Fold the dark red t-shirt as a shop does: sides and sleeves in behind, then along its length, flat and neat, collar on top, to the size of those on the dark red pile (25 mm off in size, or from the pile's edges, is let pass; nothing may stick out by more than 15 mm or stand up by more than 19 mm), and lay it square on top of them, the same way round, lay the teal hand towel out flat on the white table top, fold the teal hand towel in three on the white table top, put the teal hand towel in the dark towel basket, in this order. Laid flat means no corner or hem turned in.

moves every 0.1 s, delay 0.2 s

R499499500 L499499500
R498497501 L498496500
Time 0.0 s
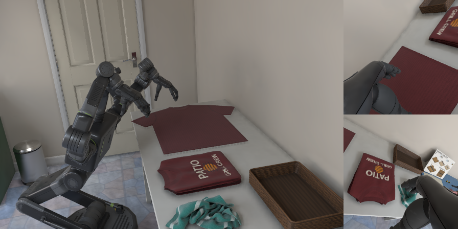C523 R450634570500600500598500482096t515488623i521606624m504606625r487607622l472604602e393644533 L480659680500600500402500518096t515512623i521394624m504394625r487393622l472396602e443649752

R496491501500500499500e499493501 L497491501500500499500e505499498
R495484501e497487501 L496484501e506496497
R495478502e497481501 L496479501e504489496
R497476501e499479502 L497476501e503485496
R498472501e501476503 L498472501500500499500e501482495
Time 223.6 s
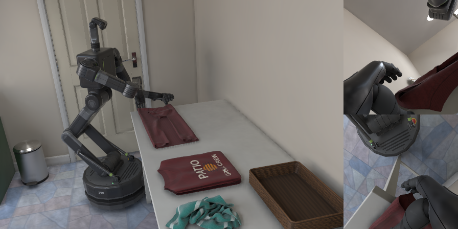C523 R424720810516541410493591540096t515488623i521606624m504606626r487607622l472605602e417669768 L479720820516541410493591540080t515501624i521406625m504406625r488405622l472405607e400706888

Rt500507500i500495500m500494500r500496500 Lt500493500i500506500m500505500r500505500l500505501
Rt500506500i500495500m500494500r500496500 Lt500494500i500506500m500505500r500505500l500504500
Rt500506500i500495500m500495500r500496500l500498501 Lt500494500i500506500m500505500r500505500l500503500
Rt500507500i500495500m500495500r500496500l500497502 Lt500495500i500506500m500505500r500505500l500503500
Rt500507500i500495500m500495500r500496500 Lt500495500i500505500m500505500r500505500l500504500
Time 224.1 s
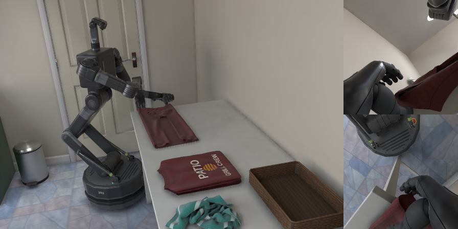C523 R424720810516541410493591540078t515502624i521593625m504597625r487599622l472601604e417669768 L479720820516541410493591540059t515490624i521416625m504415625r488414622l473415609e400706888

Rt500507500i500495500m500495500r500496500l500497501 Lt500496500i500505500m500505500r500505500l500504500
Rt500506500i500495500m500495500r500496500l500495502 Lt500496500i500505500m500505500r500505500l500503500
Rt500505500i500495500m500495500r500496500l500495502 Lt500496500i500505500m500505500r500505500l500504500
Rt500504500i500495500m500495500r500496500l500494502 Li500505500m500505500r500505500
Rt500503500i500495500m500495500r500496500l500495501 Lt500497500i500505500m500504500r500505500l500503500
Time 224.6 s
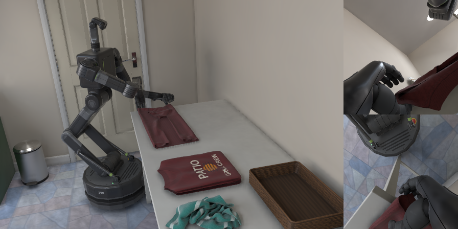C523 R424720810516541410493591540062t515511624i521586625m504590625r487593622l473592608e417669768 L479720820516541410493591540047t515484624i521424625m504421625r488421622l473419609e400706888

Rt500503500i500495500m500495500r500496500l499497500 Lt500497500i500505500m500504500r500505500l500504500
Rt500503500i500495500m500495500r500496500l499500499 Lt500497500i500505500m500504500r500505500
Rt500503500i500495500m500495500r500496500l499502499 Lt500497500i500505500m500504500r500505500l500504500
Rt500503500i500495500m500495500r500495500l499503498 Lt500497500i500505500m500504500r500505500l500504500
Rt500503500i500495500m500495500r500495500l499503498 Lt500497500i500505500m500504500r500505500l500504500
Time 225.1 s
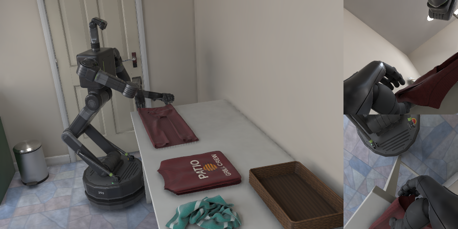C523 R424720810516541410493591540050t515516624i521579625m504582625r487587622l473583611e417669768 L479720820516541410493591540035t515479624i521431625m504428625r488429622l473425609e400706888

Rt500503500i500495500m500495500r500495500l499508498 Lt500497500i500505500m500504500r500505500l500504500
Rt500503500i500495500m500495500r500495500 Lt500496500i500505500m500504500r500505500l500505500
Rt500503500i500495500m500495500r500495500 Li500505500m500504500r500505500l500505500
Rt500503500i500495500m500495500r500495500 Lt500496500i500505500m500504500r500505500l500506500
Rt500503500i500495500m500495500r500495500 Lt500496500i500505500m500504500r500505500l500506500
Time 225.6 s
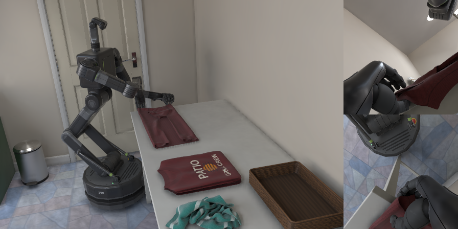C523 R424720810516541410493591540038t515520624i521571625m504575625r488579622l472589609e417669768 L479720820516541410493591540023t515475624i521439625m504434625r488436622l472432610e400706888

Rt500503500i500495500m500495500r500494500 Lt500496500i500505500m500504500r500505500l500506500
Rt500503500i500495500m500495500r500494500 Lt500496500i500505500m500504500r500505500l500506500
Rt500503500i500495500m500495500r500494500 Lt500496500i500505500m500504500r500505500l500506500
Rt500503500i500495500m500495500r500494500 Lt500496500i500506499m500505500r500505500l500506500
Rt500503500i500494500m500495500r500494500 Lt500496500i500506499m500505500r500505500l500506500
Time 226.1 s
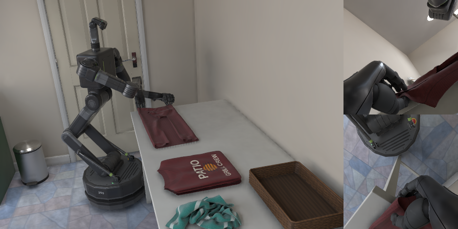C523 R424720810516541410493591540026t515524624i521563626m504567625r488571622l472590609e417669768 L479720820516541410493591540011t515470624i521446626m504440625r488444622l472441610e400706888

Rt500503500i500494500m500495500r500494500 Lt500495500i500505499m500505500r500506500l501506500
Rt500504500i500494500m500495500r500494500 Lt500495500m500505500r500505500l501505499
Ri500494500m500495500r500494500 Lt500494500m500505500
Rt499504500i500494499m500495500r500494500 Lt500493500m500506500
Rt499504500i500493499m500495500r500494500 Lt500497499m500506499
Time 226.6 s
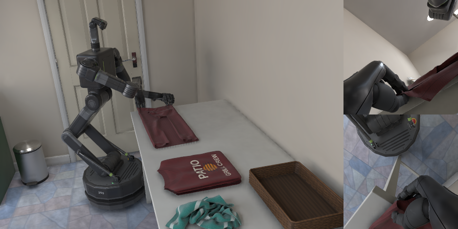C523 R424720810516541410493591540013t516529624i521555626m504559625r488562622l472590609e417669768 L479720820516541410493591540003t515466625i522450626m504447626r488452622l473450609e400706888

Rt500504500m500495500r500494499 Lt501485495i498509497m500505497
Rt500504500m500495500r500494499 Lt502472489i497516493m501508495
Rt500505500i500497499m500495500r500494500 Lt504464483i497520490m501510494
Rt500506500m500495500 Lt504465484
Rt500507499m500495499r500495500 Li494519491
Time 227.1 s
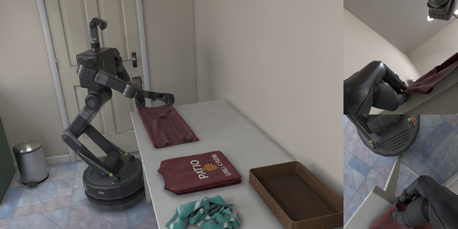C523 R424720810516541410493591540003t515532625i521550625m504552626r488553621l472590609e417669768 L479720820516540410493591540000t516464625i524450626m504449626r488453622l473451609e400706888

Rt501504499i500498500m500499499
Rt502516495i499491497m500496498 Li496521490
Rt503527489i498485493m500493496l500499500
Rt504534484i498482491m501490494 L500499499
Rt504535484m501490495
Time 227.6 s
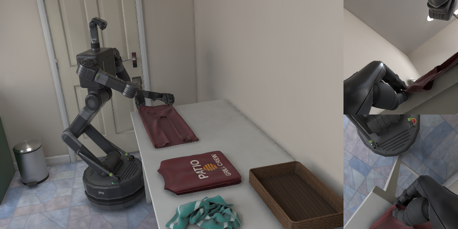C523 R424720810516541410493591540000t515534625i523549625m504549626r488547622l472590609e417669768 L479720820516540410493591540000t515463625i523449626m504448626r488453622l473451609e400706888

Ri494485493l500498501
Ri497482491 L499499500
Rt505532485i497481491
R500499499499500500500t505533485i496481491m502490495l501501500 L499499500500499501500
hold
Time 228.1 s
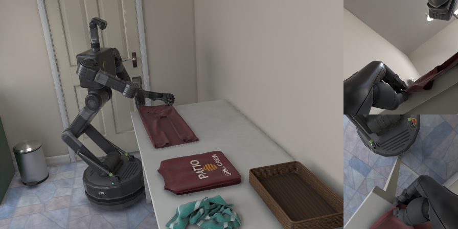C523 R424720810516541410493591540000t514536625i522550626m503549626r488547622l472587610e417669768 L479720820516540410493591540000t515463625i523449626m504448626r488453622l473451609e400706889

L499499500500500500500
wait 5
L499499500
hold
hold
hold
L499499500
hold
hold
hold
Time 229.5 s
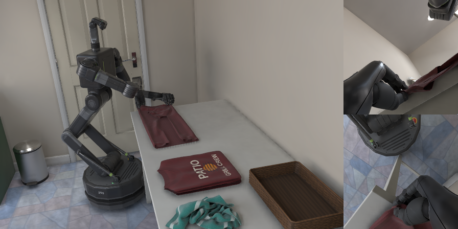C523 R424720810516540410492592540000t514537625i523550626m502548626r488547621l473588610e417669768 L479719820516540410492591540000t515463625i523449626m504448626r488453622l473451609e400706889

hold
hold
hold
hold
hold
L500499500
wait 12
R499497499502500500500 L499497499502500500500
R499495499504500500500 L499495498504500501500
R500491498506500501500 L499492497506500501500
R500488496508500501500 L499489495508500501500
R501486494510500501500e503488480 L499486493510500501500
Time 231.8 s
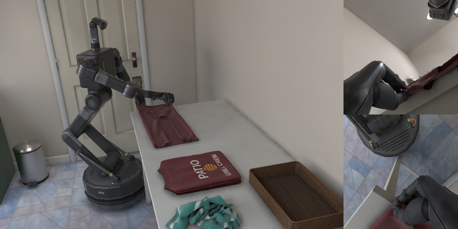C523 R424719810516543411492590542000t514537625i523550626m502548626r488547621l473588610e417669767 L479719820516543411492590542000t515463625i523449626m504448626r488453622l473451609e400706890

R502485492511500501500e506481476 L500485491511500501500e505496516
R502484488511500502500e505477472 L501484488511500501500
R502484485511501502500e502477468 L502484485511500502500
R503484483512501502500e499475465 L504483482511500502500
R503485481512500502500e495476464 L504484481512500502500
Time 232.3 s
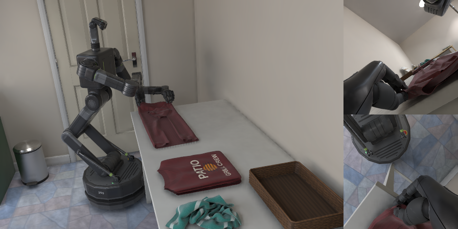C523 R425713807515558420489581557000t514537625i523550626m502549626r488547621l473588610e419662755 L479713817515558420490581557000t515463625i523449626m504448626r488453622l473451609e401705896

R503484479512500502500e490482462 L504483479512500501500
R503483478511500502500 L503483479512500501500
R503483479510500502500 L503483480510500502500
R503483480509500501500 L504481481509499501500
R503483481508500501500 L503481481508499501500
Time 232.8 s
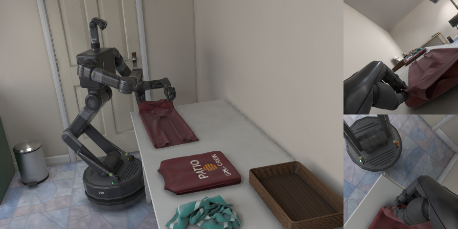C523 R427704796512575435486566574000t514537624i523550626m502549626r488547621l473588610e414651733 L482705806512576436487565574000t515463625i523449626m504448626r488453622l473451609e415698897

R504482481508500501500 L503480481508500501500
R504481480508500501500 L503481481508500501500
R503481480508501501500 L503480480508500501500
R503480480508501502500 L503480480508500501500
R503481480507500502500 L503480481508500501500
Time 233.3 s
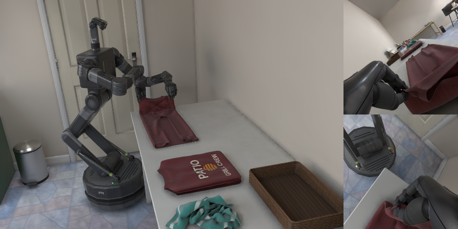C523 R430697788510584447485554583000t514537624i523550626m502549626r488547621l473588610e407648722 L484697798510584447485554583000t515463625i523449626m504448626r488453622l473451609e424693893

R504481480507500501500 L503480481508500501500
R503481481507500501500 L503480481507500501500
R503480481507500501500 L503480481506500501500
R503481482506500501500 L503481481506500501500
R503481482505500501500 L503481481506500501500e517476482
